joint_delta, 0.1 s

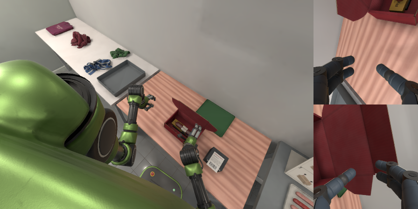R joints -44 -17 110 -24 -59 53, 482 -8 260, 98 6 -16, 17 -16 97, 35, tips 0 -27 145, 12 26 147, -12 26 146. L joints 26 0 108 9 -111 -25, 507 350 235, 65 -13 -74, -76 -9 -65, 39, tips 0 28 145, 12 -28 146, -12 -28 146. Torso joints 812. Base. Camera 91 38 1005, 46 30 -84, 54 -84 0

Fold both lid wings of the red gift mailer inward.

R660467529741519290499t500500500i500500500m500499500 L518539420589493503493t500498500i500501500m500501500 B500500500
